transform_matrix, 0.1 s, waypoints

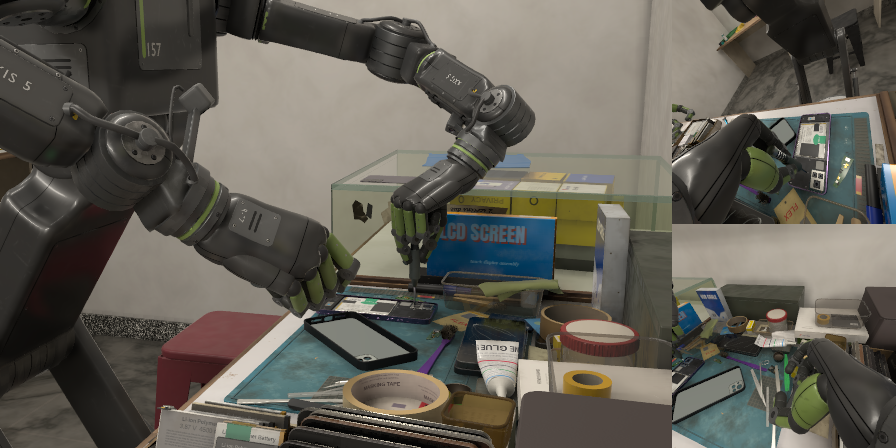R 370 -243 135, 0 65 -76, 100 0 0, 16, tips 17 25 107, 17 69 108, 6 44 74, -10 40 66, -21 39 59. L 409 87 91, -8 4 -100, 82 58 -5, 2, tips 17 -34 124, 16 -56 126, 6 -45 62, -10 -44 55, -20 -38 54. Base. Camera 609 -901 349, -29 93 -21, 95 30 -1
right matrix: 0.000 1.000 0.003 0.370 0.764 -0.002 0.645 -0.243 0.645 0.002 -0.764 0.135; gripper: 0.016; thumb: 0.017 0.025 0.107; index: 0.017 0.069 0.108; middle: 0.006 0.044 0.074; ring: -0.010 0.040 0.066; little: -0.021 0.039 0.059
left matrix: -0.573 0.815 -0.085 0.409 0.815 0.578 0.040 0.087 0.081 -0.046 -0.996 0.091; gripper: 0.002; thumb: 0.017 -0.034 0.124; index: 0.016 -0.056 0.126; middle: 0.006 -0.045 0.062; ring: -0.010 -0.044 0.055; little: -0.020 -0.038 0.054
base: 0.000 0.000 0.000

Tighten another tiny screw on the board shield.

right matrix: 0.007 1.000 -0.001 0.370 0.765 -0.004 0.644 -0.243 0.644 -0.005 -0.765 0.136; gripper: 0.017; middle: 0.006 0.045 0.073; little: -0.021 0.040 0.059
left matrix: -0.568 0.819 -0.083 0.410 0.819 0.572 0.038 0.087 0.079 -0.047 -0.996 0.084; gripper: 0.000; thumb: 0.018 -0.052 0.118; index: 0.020 -0.036 0.118; little: -0.020 -0.039 0.054
base: -0.001 0.000 0.000
